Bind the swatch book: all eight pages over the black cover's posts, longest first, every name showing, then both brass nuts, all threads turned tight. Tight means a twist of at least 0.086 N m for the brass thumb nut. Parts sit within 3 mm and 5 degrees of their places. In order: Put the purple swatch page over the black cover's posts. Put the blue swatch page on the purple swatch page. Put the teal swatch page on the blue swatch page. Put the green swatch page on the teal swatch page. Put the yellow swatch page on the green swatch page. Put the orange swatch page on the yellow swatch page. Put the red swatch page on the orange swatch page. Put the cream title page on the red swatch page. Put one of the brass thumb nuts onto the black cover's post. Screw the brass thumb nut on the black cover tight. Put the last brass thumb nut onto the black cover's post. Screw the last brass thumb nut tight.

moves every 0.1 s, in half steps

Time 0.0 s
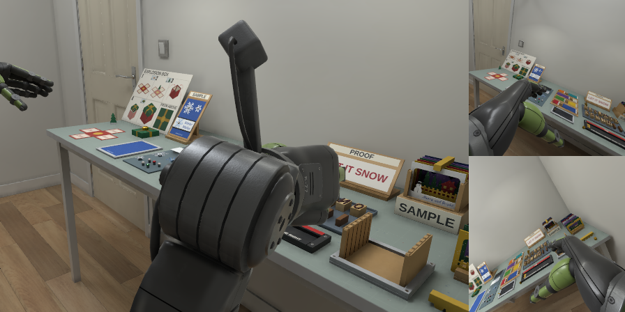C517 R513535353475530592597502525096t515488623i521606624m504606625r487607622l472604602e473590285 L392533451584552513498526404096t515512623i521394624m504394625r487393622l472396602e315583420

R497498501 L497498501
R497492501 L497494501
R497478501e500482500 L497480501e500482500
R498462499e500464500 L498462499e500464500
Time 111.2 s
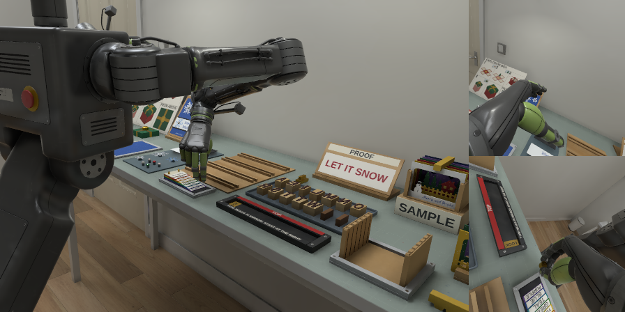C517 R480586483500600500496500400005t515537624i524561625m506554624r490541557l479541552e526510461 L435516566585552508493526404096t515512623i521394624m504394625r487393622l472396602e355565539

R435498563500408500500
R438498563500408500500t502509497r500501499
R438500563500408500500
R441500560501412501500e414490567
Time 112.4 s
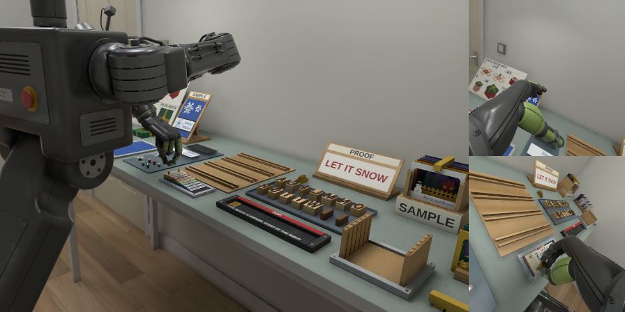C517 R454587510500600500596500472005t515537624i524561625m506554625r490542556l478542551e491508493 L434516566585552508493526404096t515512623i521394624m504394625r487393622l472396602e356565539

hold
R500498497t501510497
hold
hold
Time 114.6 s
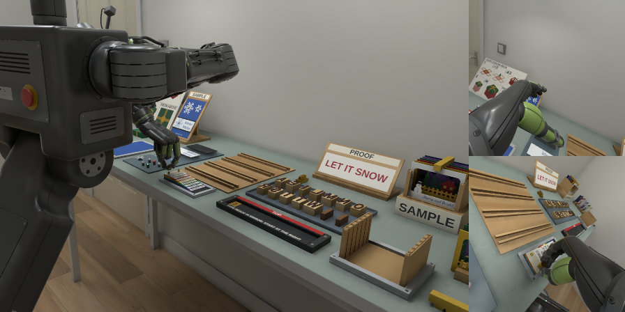C517 R453590509504600499596496473005t515537624i524561625m507554625r490542556l478542551e490514493 L434516566585552508493526404096t515512623i521394624m504394625r487393622l472396602e355565539

hold
hold
hold
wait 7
R500502497e501518499
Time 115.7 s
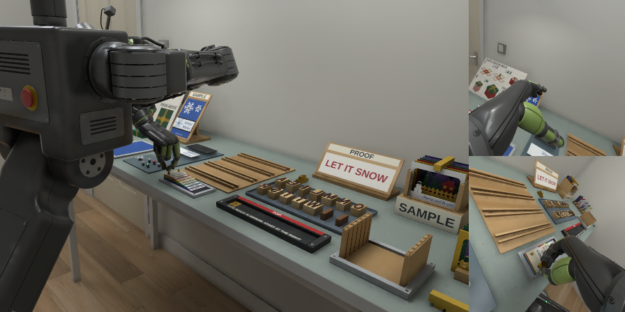C517 R453590509504600499596496473005t515537624i524561625m507554625r490542556l478542551e490516494 L434516566585552508493526404096t515512623i521394624m504394625r487393622l472396602e355565539

R501506499e506522497
R501506499e506520497
R500502497e501516499
R500502497e501512499
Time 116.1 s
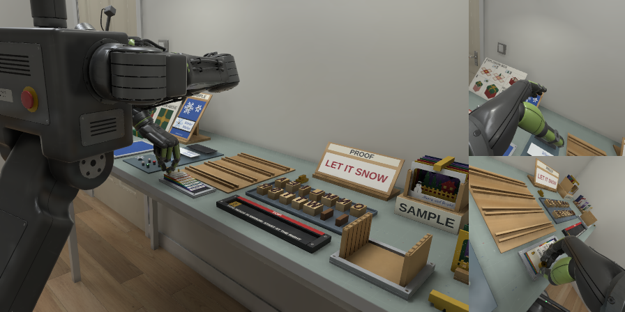C517 R453592509504600499596496473005t515537624i524561625m507554625r490542556l478542551e491520493 L434516566585552508493526404096t515512623i521394624m504394625r487393622l472396602e356565539

R500502497
Rt502510497i498490497
hold
Rt502508498i498491497m499500500
hold
R501498499501516501500e499490501
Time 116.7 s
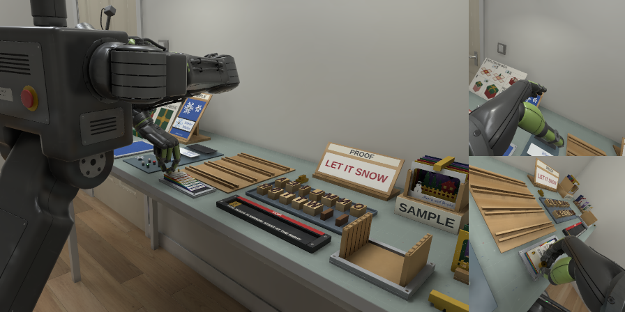C517 R453592509504600499596496473006t515537624i524561626m506555625r490542556l478542551e491521493 L434516566585552508493526404096t515512623i521394624m504394625r487393622l472396602e355565539

R501498499503548506500e501472501
R499498499504580507500e503474500
R497498500503602506500
R499498501500614503500
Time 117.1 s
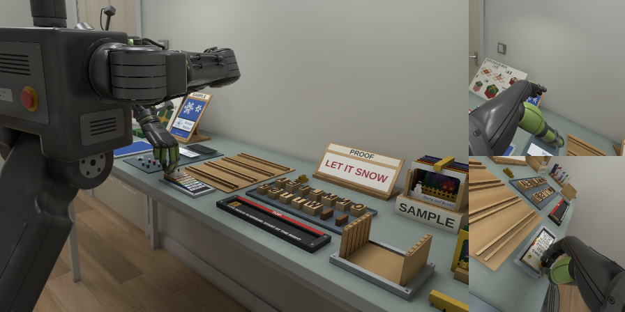C517 R453592510500600500569500427006t515538624i524561625m506555625r490542556l478542551e492518493 L434516566585552508494526404096t515512623i521394624m504394625r487393622l472396602e356565539

R499500501500618500500t503510497i498490497m500498499
R499498501500618500500t503511496i498489496m500497499
R499498501501616501500t502512496i498488496
R501500501501618501500
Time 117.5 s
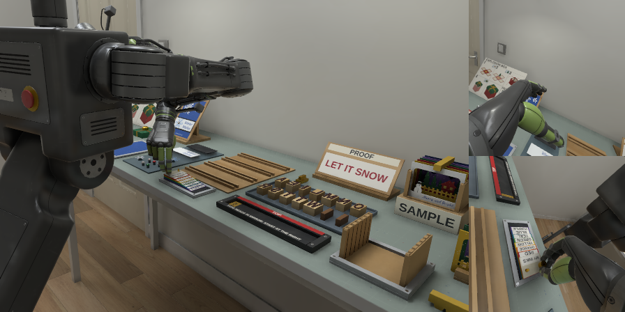C517 R453592510500600500498500400005t516538624i524561626m506553625r490542556l478542551e502523486 L435516566585552508493526404096t515512623i521394624m504394625r487393622l472396602e355565539

R501498501500618500500m501500500
R503498500500608500500
R501500499500592500500
R499498499500564500500t501508498i498491497m500502501
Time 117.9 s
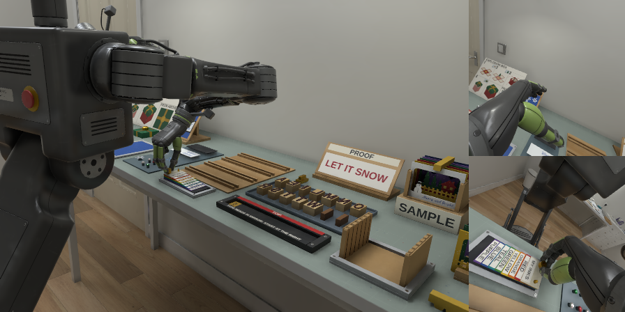C517 R454592511500600500420500440004t515538624i524561625m507553625r490542556l478542551e516525474 L435516566585552508493526404096t515512623i521394624m504394625r487393622l472396602e355565539

R499498499501530501500
Rt502510497i498491497
Rt502512496m500499500
Rt503514495i498490496m500498498
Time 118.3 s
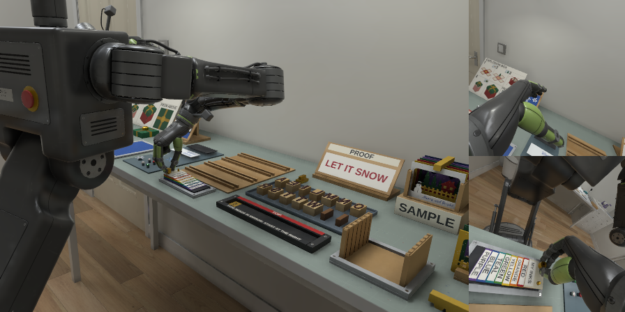C517 R454592511499600500412499452006t515537625i524560625m506555626r490542556l478542551e519525471 L435516566585552508493526404096t515512623i521394624m504394625r487393622l472396602e355565539

hold
R499500499t503513495m500499499
hold
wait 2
R499500499501492499500t501506498i499495498
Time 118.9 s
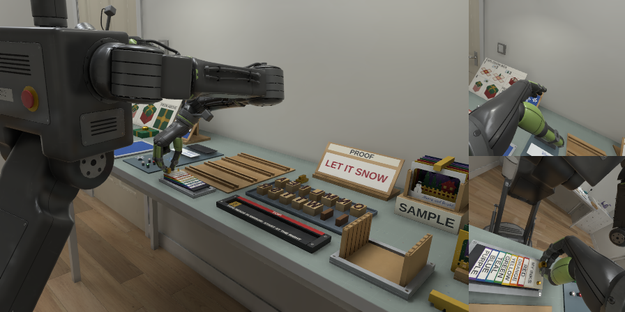C517 R454592511499600500412499452005t515537624i524560625m506554625r490542556l478542551e519525471 L435516566585552508493526404096t515512623i521394624m504394625r487393622l472396602e355565539

R499498499501482499500t500500501i500500501m500501500
R499498496501458499500t500498500i500502500m500503500
R499498493500432500500t500496500i500504500m500505500
R499498493499408499500t500495499i500506499m500508500r500499502l500499501
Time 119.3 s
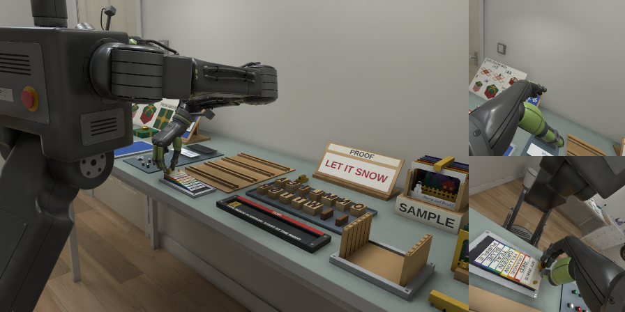C517 R454592510499600500430500429011t515534625i524562625m506557625r490542556l478542551e514525476 L435516566585552508493526404096t515512623i521394624m504394625r487393622l472396602e355565539

R500498494500392497500t500495499i500504500r500497503l500499504
R501498496501382499500t500497500i500499501m500505501r500498506l500499503
R501498496500382500500i500498500r500499504l501499506
R501496496499384499500r500500503
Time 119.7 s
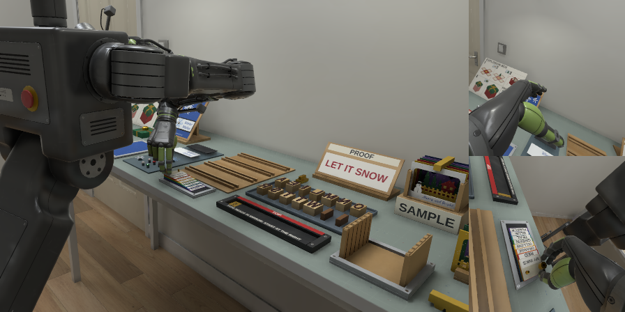C517 R453592510499600500505500400020t515529624i524564626m506564625r490540561l478540555e501524487 L434516566585552508494526404096t515512623i521394624m504394625r487393622l472396602e355565539

R501496496500382497500r500500502e446464534
R503498497500382500500t500501500r500500502l500500502e455452529
R503498497500384500500r500500502
R503498497500386500500r500500502
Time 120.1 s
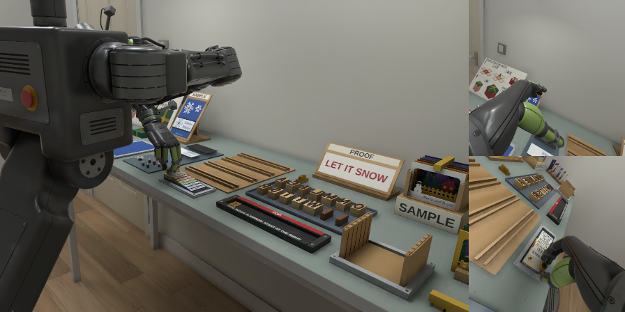C517 R454592510500600500580500440019t515530624i524564625m506564626r490540564l479540559e492515493 L434516566585552508493526404096t515512623i521394624m504394625r487393622l472396602e355565539

R503498497500386500500r500500502e497478500
R503498497500386500500
R503498497500386500500l500499500
R501498499500386500500
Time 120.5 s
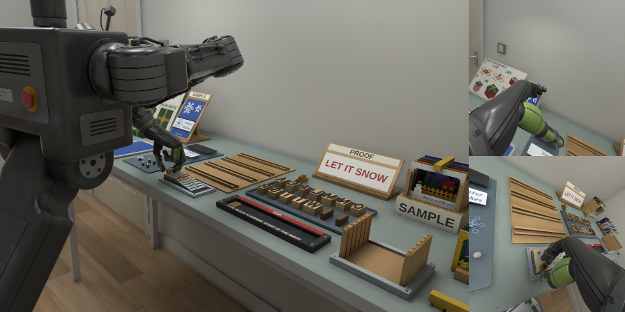C517 R454592510500600500598500522019t515530624i524564625m506564626r490540566l478539559e494509491 L434516566585552508493526404096t515512623i521394624m504394625r487393622l472396602e356565539

R500498497500388500500e556492466
R500498497500400500500e578524453
R501500496500422500500e579536449
R501498499500456500500
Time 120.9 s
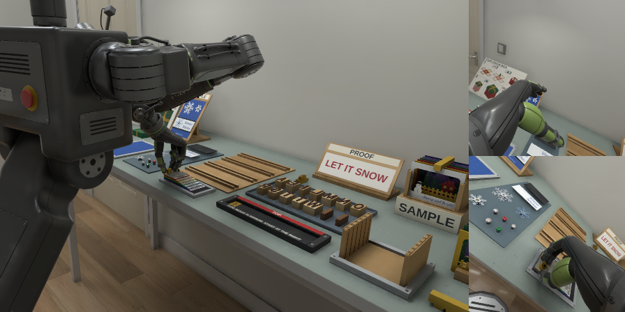C517 R454592509500600500558500582019t515530624i524564625m506564626r490540566l478539559e507510483 L435516566585552508493526404096t515512623i521394624m504394625r487393622l472396602e355565539

Re520510486
hold
hold
hold
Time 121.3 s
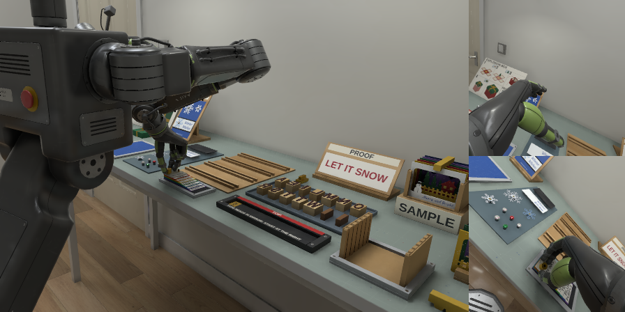C517 R454592510500600499552500585019t515530624i524564625m506564626r490540566l478539559e509512481 L434516566585552508493526404096t515512623i521394624m504394625r487393622l472396602e355565539

R503500497501500501500
hold
R500498497
hold
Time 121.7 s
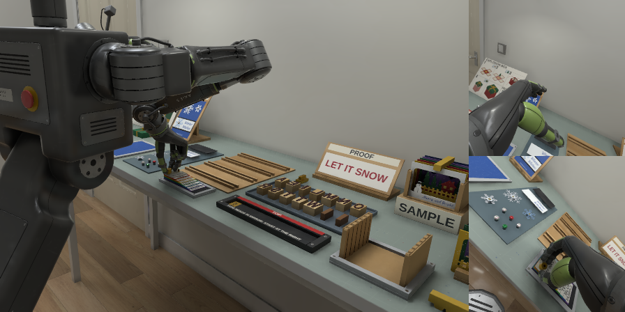C517 R454592509500600500552500585019t515530624i524564625m506564626r490540566l478539559e510512481 L435516566585552508493526404096t515512623i521394624m504394625r487393622l472396602e355565539

hold
hold
Rt500505500i500497501m500494500
hold
Rt500505500i500495500m500494500
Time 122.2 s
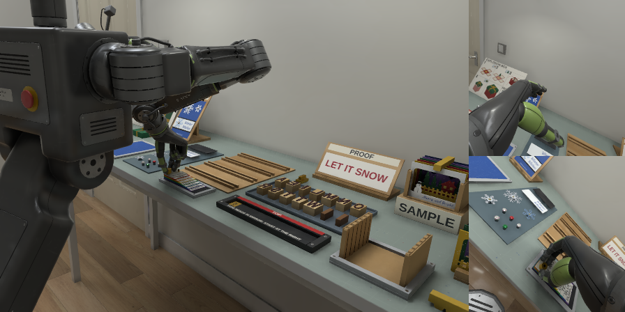C517 R454592510500600500552500585013t515533624i524562626m506560626r490540566l478539559e510512481 L434516566585552508493526404096t515512623i521394624m504394625r487393622l472396602e355565539

Rt500499500i499493500m500494500
Rt500499500m500499500
Ri500494500
Rt501507498i500498499m500496498
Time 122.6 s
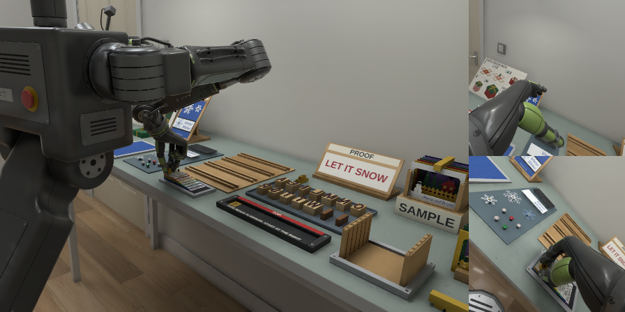C517 R454592510500600500552500585010t515532625i524557626m507557626r490540566l478539559e510512481 L435516566585552508493526404096t515512623i521394624m504394625r487393622l472396602e355565539

Rt501512497i499496497m499493497r500500497l501501498
R499500496500518500500i498496497
R497498497501548499500i498495498r500500497l501501497
R497498500501578499500i499494498r500500497
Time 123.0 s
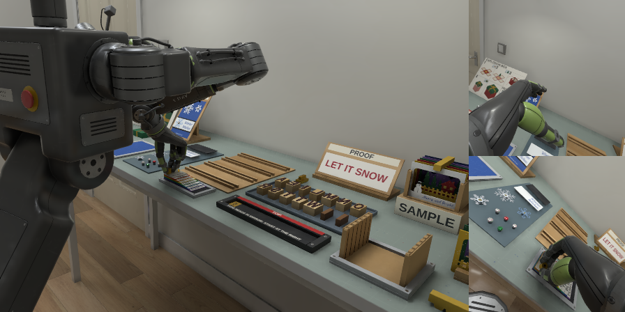C517 R454592509500600500561500580007t515535624i524557625m506556626r490540563l479540558e507514483 L435516566585552508493526404096t515512623i521394624m504394625r487393622l472396602e355565539

R499500499500600500500r500500497l500500498e444530540
R499500499500612500500t501511497m500493497r500500497l500500498e434494544
R499500499499618499500t502512496i498493498r500500497l500500498e434470539 Le497500500
R499498499501618499500t502514495m500492496l500501498e453478524
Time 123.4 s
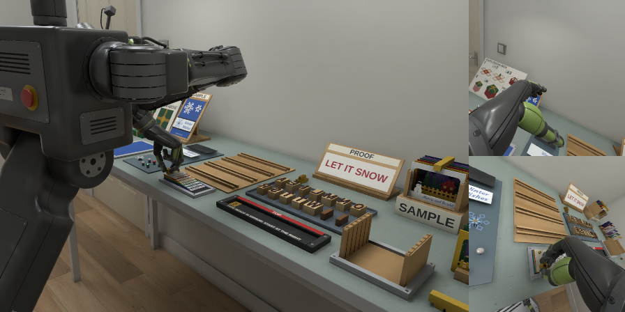C517 R454592510500600500600500506006t514535624i524557625m506556626r490540560l479540554e494515492 L434516566585552508494526404096t515512623i521394624m504394625r487393622l472396602e355565539

R499498499501618499500i498492497r500501498l500501498
R500498500500618500500t502513496r500501498l500501498e499524501
R500498500501618501500t501512496l500501498
R500498500501618501500
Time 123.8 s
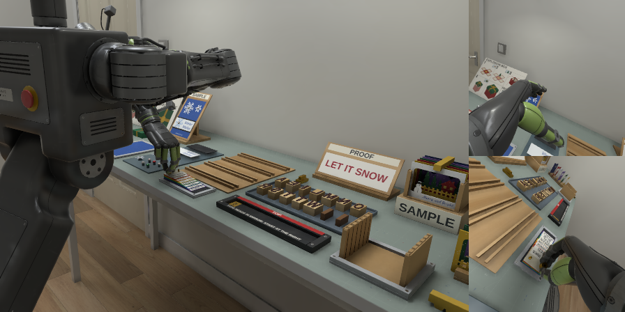C517 R454592510501600500568500427006t515536624i524557625m506556626r490541557l478541552e493518492 L435516566585552508493526404096t515512623i521394624m504394625r487393622l472396602e355565539

R499498499501618501500r499501499
R499498499500616500500
R500498500500616500500
R500498500503616500500t501511496i498492497m500493497r500502499e566528447
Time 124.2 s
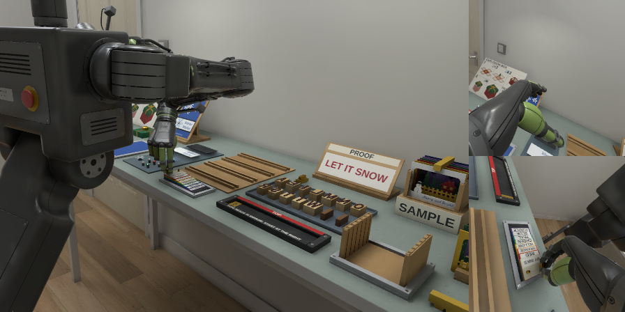C517 R454592510500600499487499401006t515536624i524557626m506556625r490541556l478542551e503523486 L435516566585552508493526404096t515512623i521394624m504394625r487393622l472396602e355565539

R499498499503618500500t501510497 Le504502499
R500500497500608500500t501509498i498494498m500494498
R503500497500592500500t501509497
R501498499500564500500t501511497
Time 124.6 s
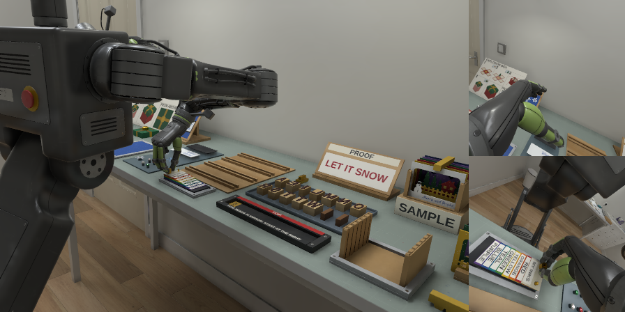C517 R454592510500600500424500435007t515535624i524557625m507556626r490543556l478542551e517527473 L435516566585552508493526404096t515512623i521394624m504394625r487393622l472396602e356565539

R499498499500528500500t501510497i499494498
hold
hold
Rt500512496
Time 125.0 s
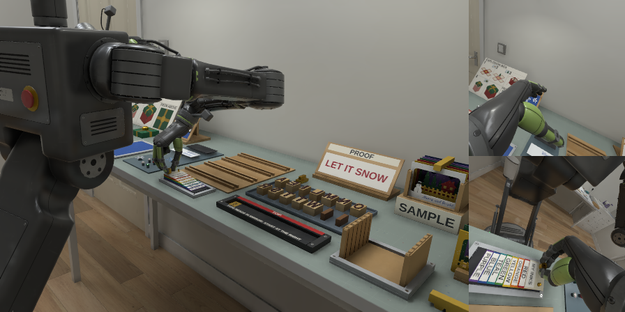C517 R454592510500600500413500451007t515534624i524557625m507555626r490543556l478542551e519527470 L435516566585552508493526404096t515512623i521394624m504394625r487393622l472396602e356565539

Rt500513496i498493498m499494497
Rt501515495i498493497m499493496
hold
hold
hold
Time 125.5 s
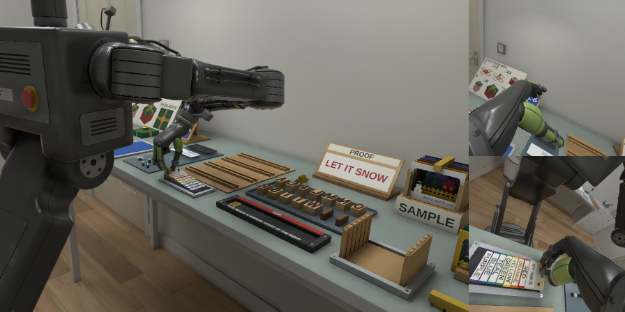C517 R454592510500600500413500451006t515535624i524557625m506555625r490543556l478542551e519527470 L435516566585552508493526404096t515512623i521394624m504394625r487393622l472396602e356565539

R499498499501494501500t500507498i499496499m500497499
R499498499501484501500t500499500i500499500m500499500
R499498499500460500500t500498500i500502500m500502500e475496531
R499498499500434500500t500496500i500504500m500504500
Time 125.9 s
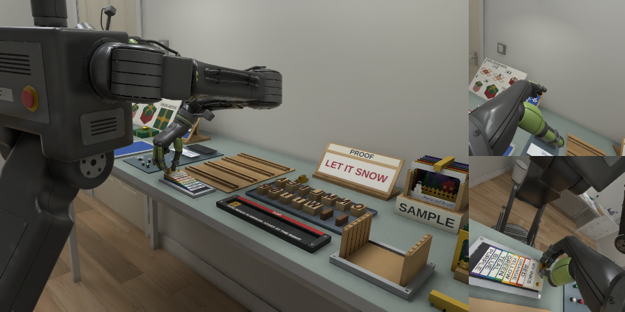C517 R454592510500600500420500439009t515533625i524558626m506556625r490543556l478542551e517527473 L435516566585552508493526404096t515512623i521394624m504394625r487393622l472396602e356565539

R499498499501408499500t499495500i500506500m500509500r500499502l500499501
R499498499501392499500i500505500m500508500r500497503l500500503
R500498497499386499500t500499500i500503500m500505500r500498506l500499503
R500498497499384499500m500501500r500499504l501498506
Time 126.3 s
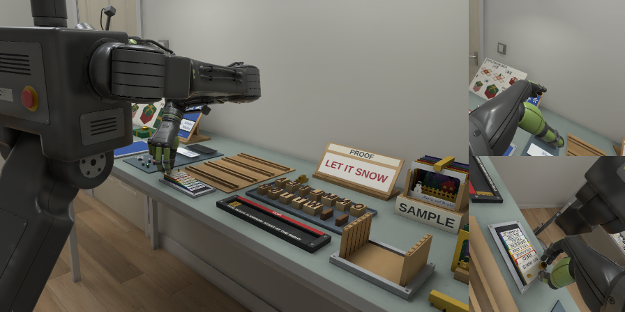C517 R454592510500600500483500401021t515528625i524564625m506564625r490540559l478541554e504526485 L434516566585552508494526404096t515512623i521394624m504394625r487393622l472396602e356565539

R501498496500382500500
R501498496500382500500t500501500r500500502l500500503e449452534
R501498496501384499500r500500502l500500502
R501496496500386497500r500500502
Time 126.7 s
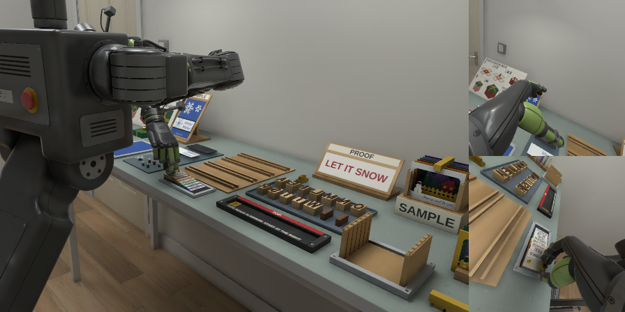C517 R454592510500600501565501424020t515530625i524564625m506564625r490540563l478540558e493518492 L434516566585552508493526404096t515512623i521394624m504394625r487393622l472396602e356566540

R501496496499386499500r500500502
R503498497500386500500r500500502
R503500497499386501500r500500502
R503498497499384501500
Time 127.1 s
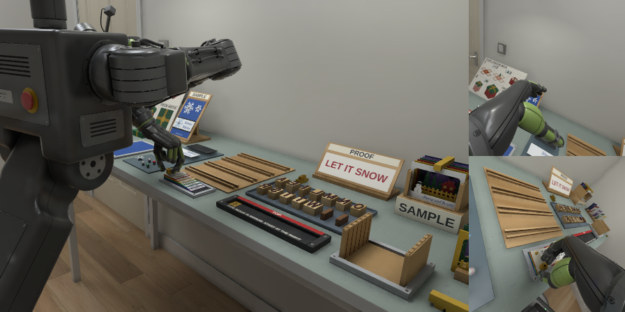C517 R454592510500600500600500501019t515530625i524564625m506564625r490540565l478539559e492511492 L434516566585552508493526404096t515512623i521394624m504394625r487393622l472396602e356565540

R501498499500386500500
R500498497500388500500e559496466
R499498496500402500500e579528454
R501498496500422500500e575534450
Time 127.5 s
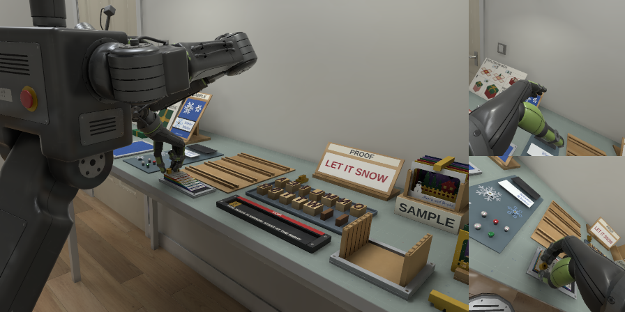C517 R454592510500600500568500573019t515530625i524564625m506564625r490540566l478539559e503509486 L434516566585552508493526404096t515512623i521394624m504394625r487393622l472396602e356565539

R503500497500456500500e546528464
hold
R497498500501498501500
hold
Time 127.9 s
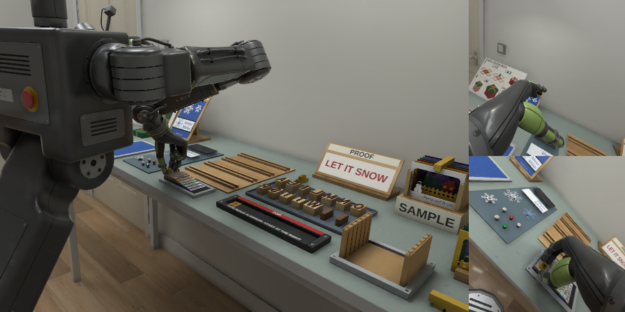C517 R454592509500600500552500585019t515530625i524564625m506564625r490540566l478539559e509512481 L435516566585552508493526404096t515512623i521394624m504394625r487393622l472396602e356565539

hold
Rt500505500i500495500m500495500
hold
Rt500505500i500495500m500495500
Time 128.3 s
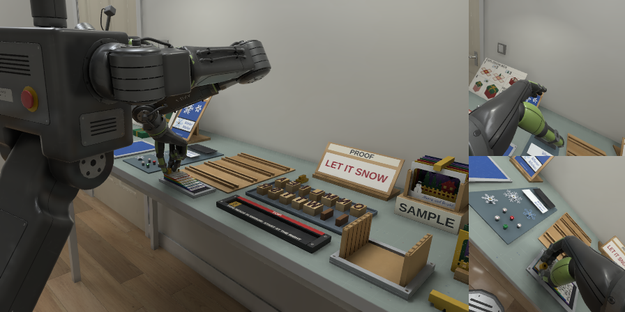C517 R454592510500600500552500585013t515533625i524561626m506560625r490540566l478539559e509512481 L435516566585552508493526404096t515512623i521394624m504394625r487393622l472396602e356565539

Ri500494500m500495500
Rt500500499i500494500m500495500
Rt500504499i499498499m500499499
Rt501510497i499498498m500497498r500500499l501500499
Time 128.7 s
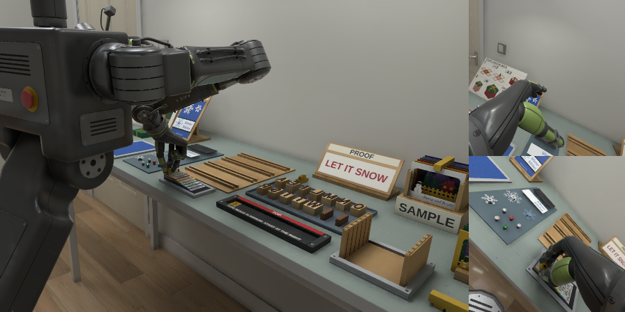C517 R454592510500600500552500585009t515533625i524557626m506557626r490540566l478539559e509512481 L434516566585552508493526404096t515512623i521394624m504394625r487393622l472396602e356565539

Rt502516496i498496498m500495497r500500497l501500497
R500498497500506500500t502516495i499493498m500494497
R500498497500532500500m500493496r500500497
R499498499500562500500i499492497r500500497l501500498
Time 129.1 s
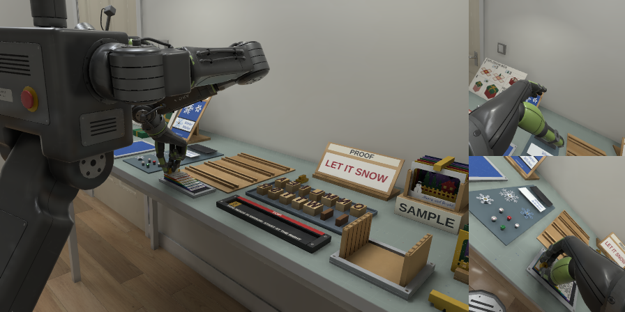C517 R454592509500600500561500579007t515536624i524558626m506558625r490540563l479539556e508514482 L435516566585552508493526404096t515512623i521394624m504394625r487393622l472396602e356565539

R499500499501590499500l501501498
R499500499501608499500r500500497l500501498e437510544
R499498499500616500500l500500498e430470543 Le499500499
R499498499500618497500r500501497l500500498e439466533
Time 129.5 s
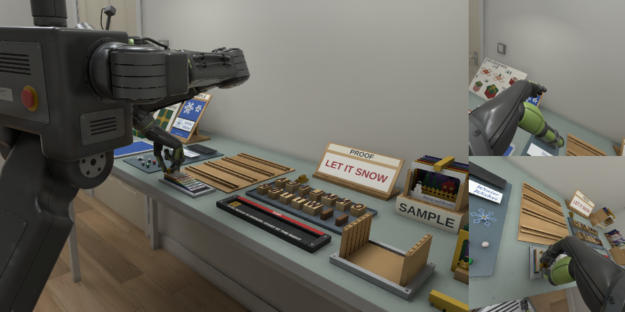C517 R454592510500600500599500516006t515536624i525557625m506558625r490540559l479540554e496516491 L434516566585552508493526404096t515512623i521394624m504394625r487393622l472396602e356565539

R500498500501618499500e466494517
R500498500500618500500e492516506
R501498499501618501500r500501498l500501499e501508499 Le499502499
R501498499501618501500
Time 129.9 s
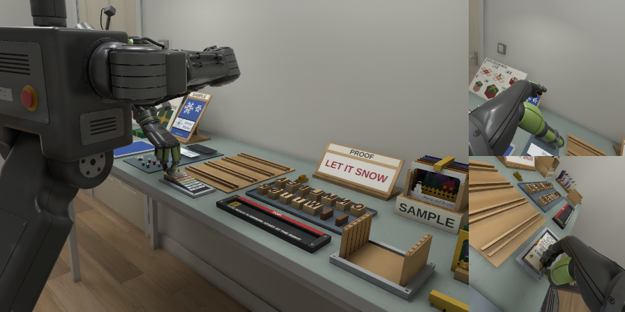C517 R453593510500600500575500434006t515537624i525558625m506558625r490541557l479540552e492516493 L435516566585552508493526404096t515512623i521394624m504394625r487393622l472396602e356565539

R501498499500616500500
R501498499500616500500r499501499l500501499e544518476
R500498497501616501500e554522466
R500498497503616500500 Le500500497
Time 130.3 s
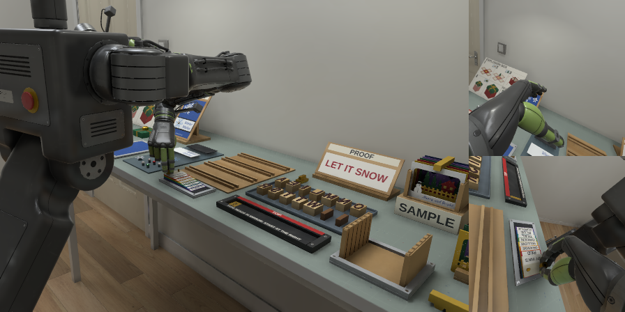C517 R454592510500600500497500400006t516537624i525558625m506558625r490542556l478542551e501520488 L435516566585552508493526404096t515512623i521394624m504394625r487393622l472396602e356565539

R500500497500618500500
R500500497500614500500
R500498497500598500500
R500498497500578500500
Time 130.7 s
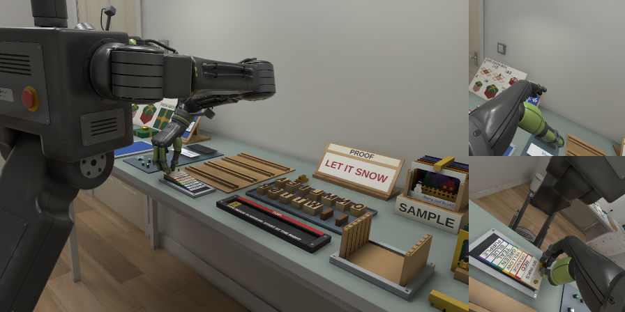C517 R454593510501600500424500434006t516536624i525558625m506557624r490542556l478542551e515523475 L435516566585552508493526404096t515512623i521394624m504394625r487393622l472396602e356565539

R499498499501546501500
hold
Rt500513495m500494498r500501500
hold
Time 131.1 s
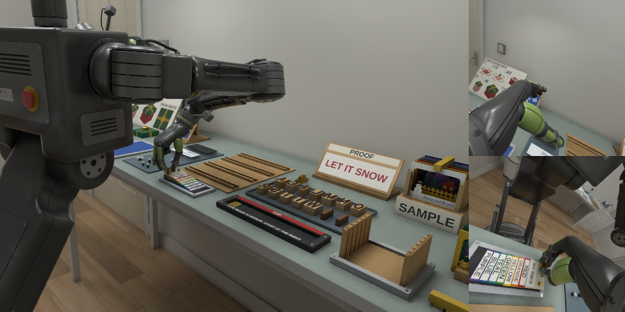C517 R454593510500600500413500451006t516536624i525558625m507557625r490543556l478542551e519523471 L435516566585552508493526404096t515512623i521394624m504394625r487393622l472396602e356565539

Rt500510497i498494498m500496499
R499498499500494500500t500504499i499498499m500499499r500499500
R499498499500484500500t500499500i500501500m500501500
R499498499501458499500t500497500i500503500m500503500
R497498497501432499500t500496500i500505500m500505500
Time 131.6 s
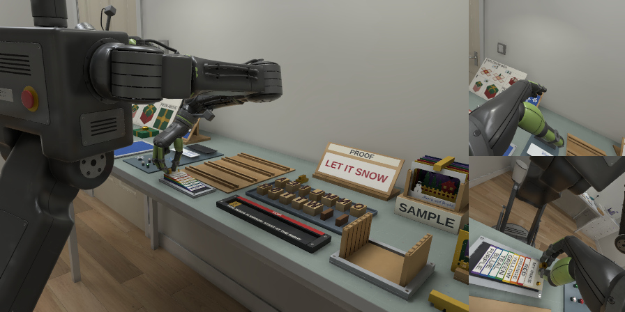C517 R454592510500600500421500439010t516534624i525559625m507558625r490542556l478542551e516523474 L435516566585552508493526404096t515512623i521394624m504394625r487393622l472396602e356565539

R497498497500410500500
R499498499500394500500t500498500m500502500
R500498497499386499500t499499500m500501500r500500503l500499503e428486558
R500498497499384499500t499499500r500499503
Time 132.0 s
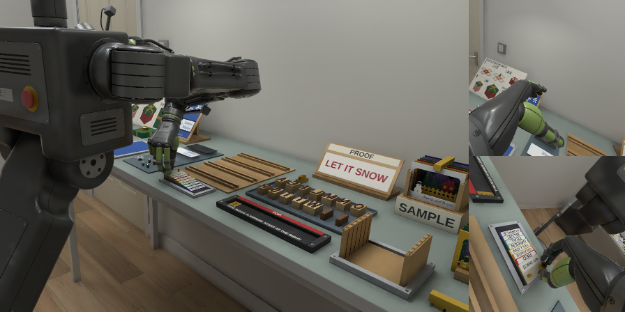C517 R454593510500600500484500401017t516531624i525564625m507562625r490542557l478542551e503522486 L434516566585552508494526404096t515512623i521394624m504394625r487393622l472396602e356565539

R500498497500384500500i499500500m500501500r500499507l501498506
R501496496500384500500l500499503
R501498496501386499500l500500503
R501498496501386499500r500500502l500500502
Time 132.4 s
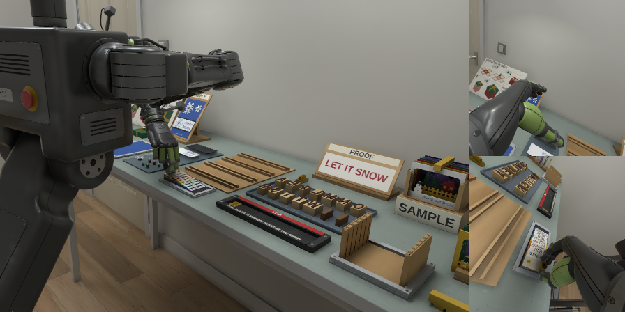C517 R453592510500600500565500424018t516530624i524564625m507563625r490541563l478540557e493518492 L434516566585552508493526404096t515512623i521394624m504394625r487393622l472396602e356565539

R501498496500386500500r500500502
R503498497499384499500r500500502
R503498497499384499500l501500501
R501498496499386501500r500499501e523476486
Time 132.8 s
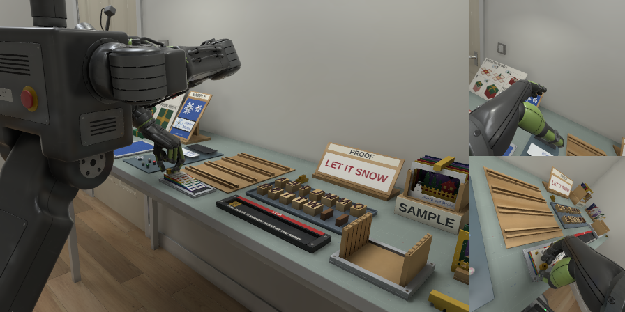C517 R454592510501600500600499501018t515530624i524564625m507563625r490541565l478540558e492511493 L434516566585552508493526404096t515512623i521394624m504394625r487393622l472396602e356565539

R501498499499386501500
R501498499500388500500l500499501e556492466
R500498497500402500500e576516454
R500500494501422501500e573534449
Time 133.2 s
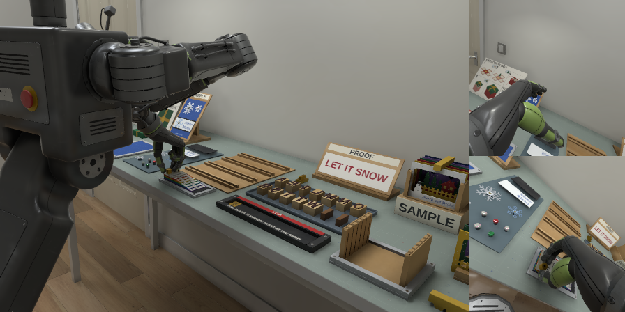C517 R454592510500600500568500573018t515530624i524564625m507563625r490540566l479539559e503509486 L434516566585552508493526404096t515512623i521394624m504394625r487393622l472396602e356565539

R500500497501456501500
hold
R500496500500498500500e504502496
Re504508496
